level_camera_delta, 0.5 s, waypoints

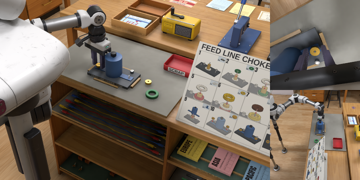R -139 879 1289, 0 100 0, -75 0 66, 36. Base. Camera 929, 1 62 78, 100 -2 0

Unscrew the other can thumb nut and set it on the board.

R500500500501500499477 B500500500
